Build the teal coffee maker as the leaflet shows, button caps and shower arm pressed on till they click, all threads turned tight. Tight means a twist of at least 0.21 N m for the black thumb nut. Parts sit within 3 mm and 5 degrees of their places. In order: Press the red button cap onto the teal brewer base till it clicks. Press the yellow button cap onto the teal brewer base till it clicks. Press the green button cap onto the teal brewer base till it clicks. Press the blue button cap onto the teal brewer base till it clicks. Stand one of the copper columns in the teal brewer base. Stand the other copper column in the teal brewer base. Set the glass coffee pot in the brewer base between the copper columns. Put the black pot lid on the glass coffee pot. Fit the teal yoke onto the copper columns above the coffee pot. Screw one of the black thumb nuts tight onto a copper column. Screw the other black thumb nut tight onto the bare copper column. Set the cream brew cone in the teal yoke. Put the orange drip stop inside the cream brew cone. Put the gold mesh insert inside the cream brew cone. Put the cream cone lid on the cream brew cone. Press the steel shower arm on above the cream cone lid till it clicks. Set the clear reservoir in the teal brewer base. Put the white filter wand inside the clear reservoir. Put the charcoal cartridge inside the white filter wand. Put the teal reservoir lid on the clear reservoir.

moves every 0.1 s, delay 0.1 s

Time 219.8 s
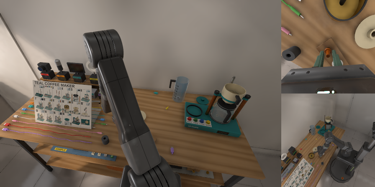C541 R471687379500600500580500560026e471541347

hold
hold
hold
hold
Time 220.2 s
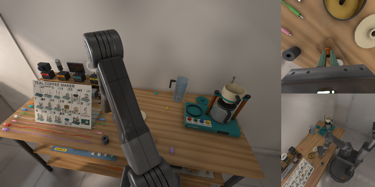C541 R471687379500600500580500560011e471541347

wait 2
R501490499
R501479499
R501467499
R501457499
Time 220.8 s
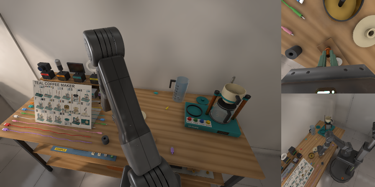C541 R471682379500600500580500560011e473538344

R503450499
R506446499
R510445500500501500500
R515446501
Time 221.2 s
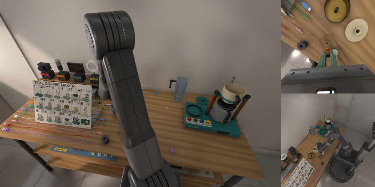C541 R472661379500600500580500560011e483525329

R522451502500502500500
R529458503500503500500
R540471505500504500500
R550483506500506500500
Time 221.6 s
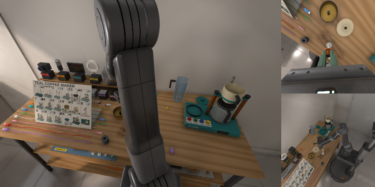C541 R481639381500600500582500557011e494517315

R554488507500506500500
R555490507500506499500
R555490507500506499500
R555490507500506499500
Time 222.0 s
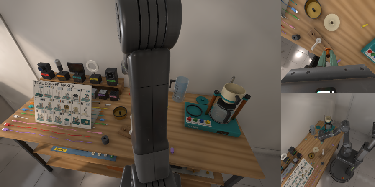C541 R504633384499600500587501549011e503515313

R555490508500505499500
R555491507500505499500
R555491507500506499500
R555490507500506499500
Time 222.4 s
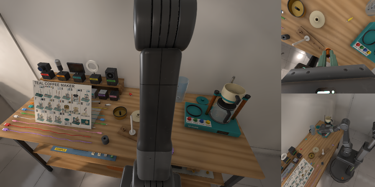C541 R528628388499600500591501542011e510516315

R555490507500506499500
R554490507500506499500
R554491507500506499500
R554490507500506499500
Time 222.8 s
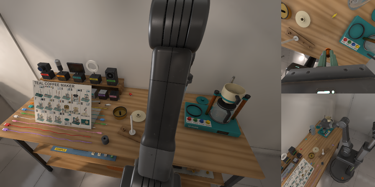C541 R552624392500600500594501533011e518518320

R554490506500506500500
R553490506500505500500
R553490506500505499500
R554489507500506499500
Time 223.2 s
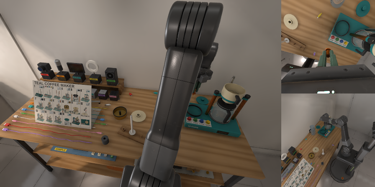C541 R576620395499600499597501525011e528522327

R554489507500506499500
R553490506500506499500
R552490506501506500500
R553489506501506500500
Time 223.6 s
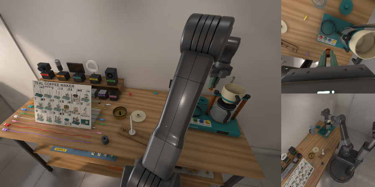C541 R603615399500600499599501515011e544532336

R553491506500506499500
R552495506500505499500
R549501506500505499500
R543508505500505499500
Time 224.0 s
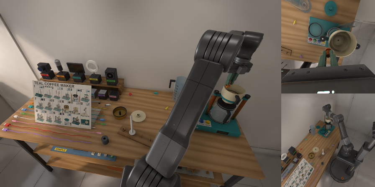C541 R624612402500600499600501507011e555542342

R525523503
R507536501
R498538499
R497532499
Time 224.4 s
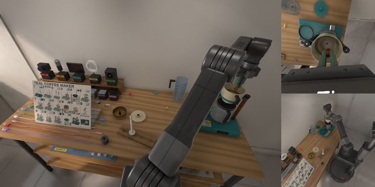C541 R637622404500600499600500503011e564553347

R498518499
hold
hold
hold
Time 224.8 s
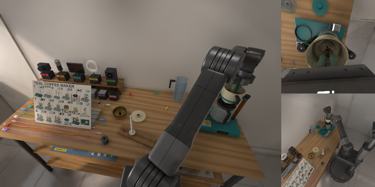C541 R636631404500600499600500503011e565554347

R499499499
hold
R498499499
R497499499
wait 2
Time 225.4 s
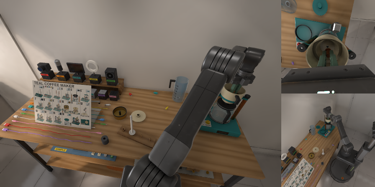C541 R636631404500600499600500503011e565554347

hold
R498512500
R498524500500500501500
R498524500
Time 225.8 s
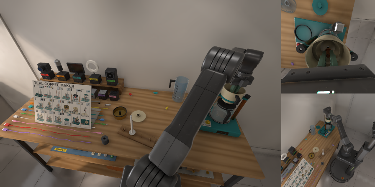C541 R636635404500600499600500503011e565554348

R499515499
R499506499
R498501499
hold
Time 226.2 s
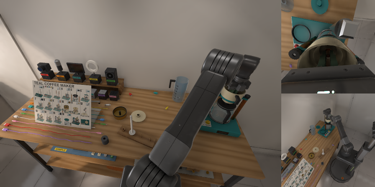C541 R636641404499600499600501503011e566557349

hold
R499499499500500500510
R499499499500500500508
hold
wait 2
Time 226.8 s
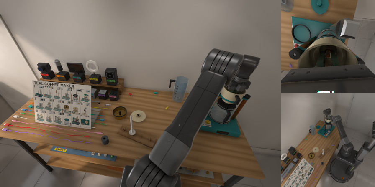C541 R636641404499600499600501503019e566557349

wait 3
R499481499
R499463499
R499454499
R496455500500501500510
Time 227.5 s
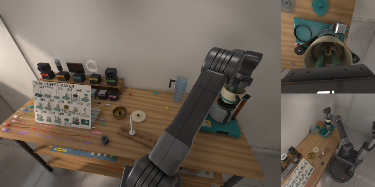C541 R636633404499600499600501503019e565554348

R479465501
R459479502500501500500
R448491503
R445501504500501500500
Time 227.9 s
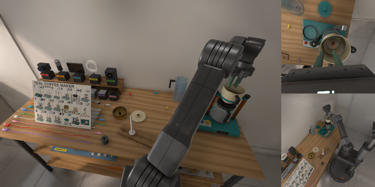C541 R627619405499600499600501502029e558546345

R445509504500502500500
R446513503500502500500
R447515503
R448517503500501500500
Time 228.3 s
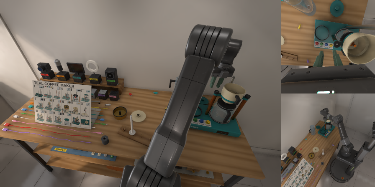C541 R603622407500600499600500499029e544535341

R448519503500502500500
R448519504
R448519504500501501500
R448519503500502501500
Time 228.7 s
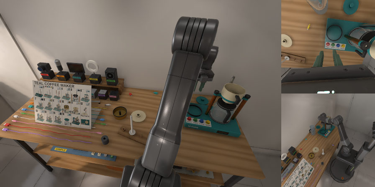C541 R581631408500600499600500497029e533531340

R448519503
R448519503501501500500
R448519503501501500500
R448519503500502500500
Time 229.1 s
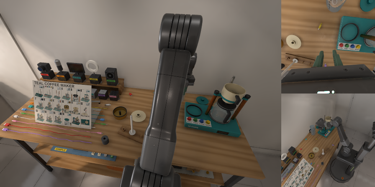C541 R555641410500600500600500495029e521529341

R448519503
R449520504500501501500
R449519504500501501500
R449519503500501500500
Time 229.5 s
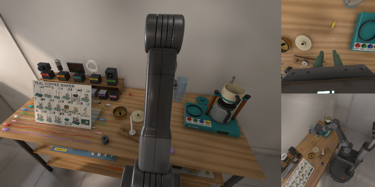C541 R532650411500600499600500493029e511531345

R449519503501501500500
R449519503501502501500
R449519503
R449519503500501500500
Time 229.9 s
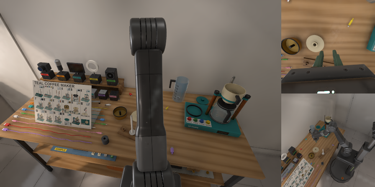C541 R512657413500600500600500491029e502533348

R449519503500502500500
R449519503
R449519503500501501500
R449519503500501501500
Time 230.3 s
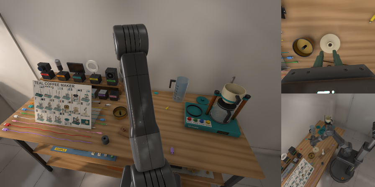C541 R489666414500600500599499488029e490539352

R450519503
R453518503501501500500
R462514502501502500500
R474509501
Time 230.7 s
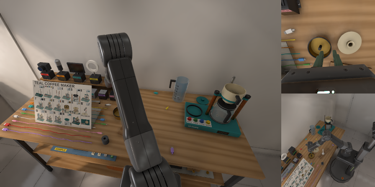C541 R467675415501600500599499487029e476546355

R488504501
R497501500500500501500
hold
R501499499
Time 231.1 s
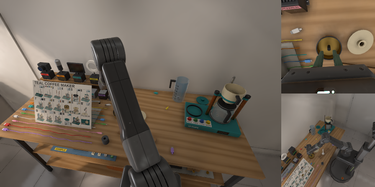C541 R459678416500600500599500486029e472549356

hold
hold
R502499499
hold
hold
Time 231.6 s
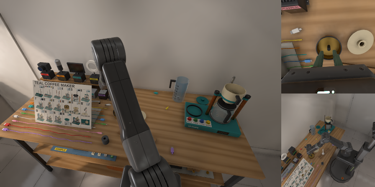C541 R460678416500600500599500486029e472549356

hold
R502515497
R503530497
R502532498
R501525498
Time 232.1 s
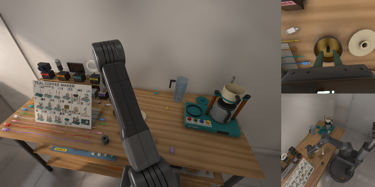C541 R460685415500600500599500486029e471553359

R501513498
R501503499
hold
R500499499500500500471
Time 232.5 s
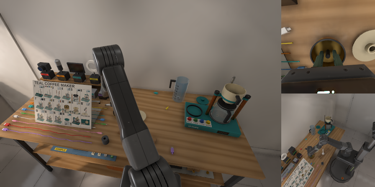C541 R460692415500600500599500486029e469558362

hold
hold
hold
hold
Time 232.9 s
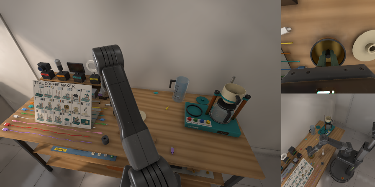C541 R460692415500600500599500486013e469558362

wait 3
R501495499
R503490499
R512479498
R523470497
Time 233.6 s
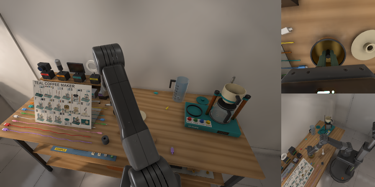C541 R461689415500600500599500486013e470556361

R535468496
R544472495
R548474495500501500500
R549475495
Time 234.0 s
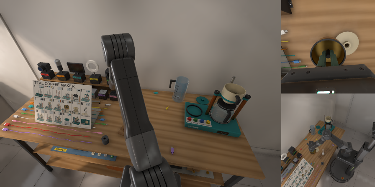C541 R477676414500600500599500485013e480546357

R549476495500501499500
R549476495
R549476495
R549476495500501500500
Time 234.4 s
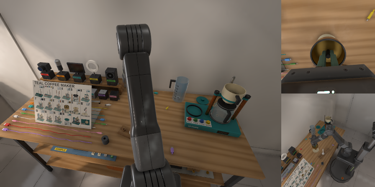C541 R499666412500600500599500484013e493538352

R549476495
R549476495
R549476495500501499500
R549476495
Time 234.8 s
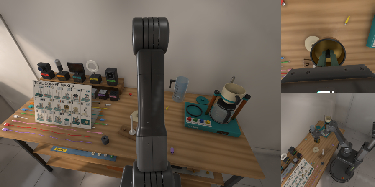C541 R521655411500600500599500483013e506532347

R549476495500501500500
R548476495500501500500
R548476495
R548476495500501499500
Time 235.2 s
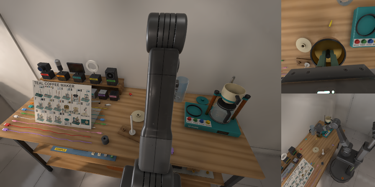C541 R542645410499600500598501482013e516529342

R549476495
R549476495
R548476495500501500500
R547477495
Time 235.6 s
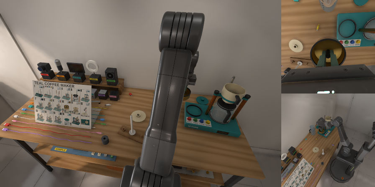C541 R567633408500600500598500480013e527528338

R548477495
R548476495500501499500
R548476495
R548477495
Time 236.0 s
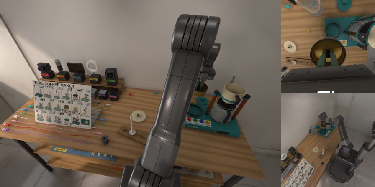C541 R586624407500600500598500479013e534529337

R549479495500501500500
R550482495
R551486495
R551490495500501499500
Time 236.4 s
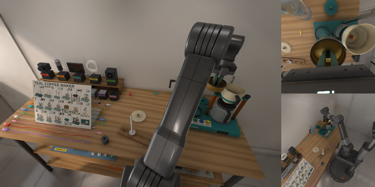C541 R608615405499600500598501478013e545534339

R551494494
R549496494500501500500
R539498496
R527499497
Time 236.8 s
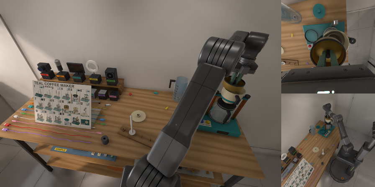C541 R631613403499600499597501477013e558545344

R512498498
hold
R499499499
R499499499
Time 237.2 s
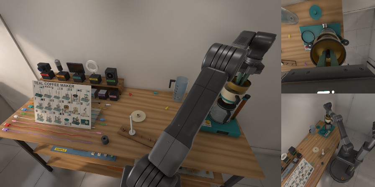C541 R636613403499600499597500477013e564550345

hold
hold
R497498499
hold
R497499500
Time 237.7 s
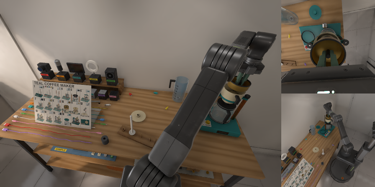C541 R636613403499600500597500477013e563550345

hold
hold
hold
R499505501
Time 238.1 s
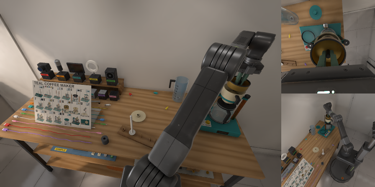C541 R636613403499600500597500477013e563550345

R500512503
R500515502
R499515500
R498521499501500499500
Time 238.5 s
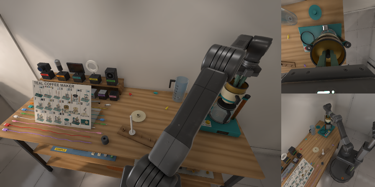C541 R636619404499600499597500477013e564552346

R498527499
R499523499
R499515499
R498507499
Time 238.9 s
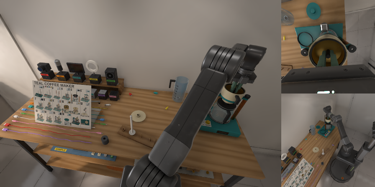C541 R636629404500600500597500477013e564553347

hold
hold
hold
R499499499500501500511
hold
